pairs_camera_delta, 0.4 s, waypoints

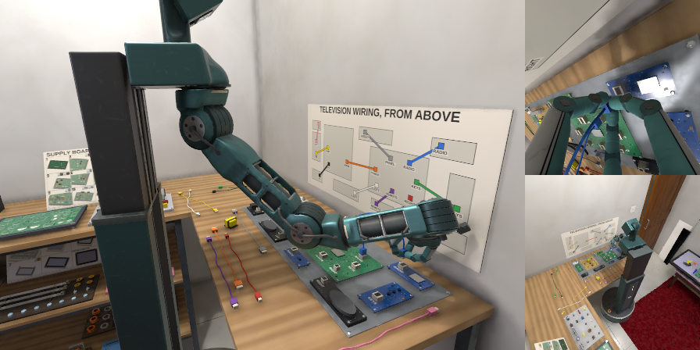R 389 210 738, 4 73 68, -57 58 -58, 7, tips 0 -15 151, 3 2 148, -14 8 152. Base. Camera 1294, -5 -96 -28

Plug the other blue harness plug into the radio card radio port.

position x=+1 y=+11 z=+3 rotation rx=+0.0 ry=+0.0 rz=-0.1 grip=-7 thumb thumb_x=+0 thumb_y=+19 thumb_z=-11 index index_x=+0 index_y=+0 index_z=+0 middle middle_x=+25 middle_y=-15 middle_z=-17 | base forward=+0 left=+0 turn_left=+0.0
